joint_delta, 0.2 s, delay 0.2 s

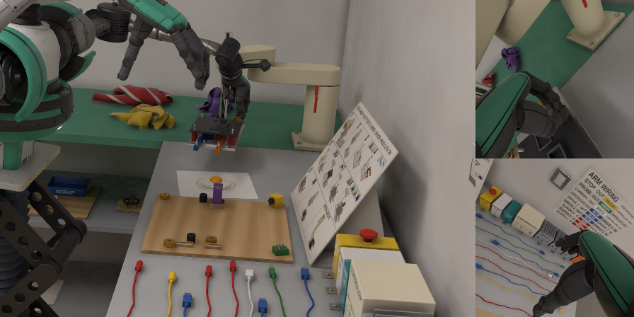R joints 12 98 35 94 98 -95 9, 393 -472 456, 0 0 -100, 100 0 0, 96, tips 15 -12 123, 21 106 124, 4 106 125, -13 107 122, -28 104 102. L joints 114 81 -117 95 -125 83 -84, 468 561 137, 1 1 -100, -22 -98 -1, 1, tips 28 -41 121, 22 -55 122, 6 -59 123, -10 -43 56, -22 -42 51. Torso joints 294. Base. Camera 566 -1638 713, -4 95 -31, 99 7 8

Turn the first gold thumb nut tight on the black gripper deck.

Rt500500500i500500500m500500500r500500500l500500500 L500501500501499500500499t490496498i500498501m500500499r500502503l501500500 B500500500
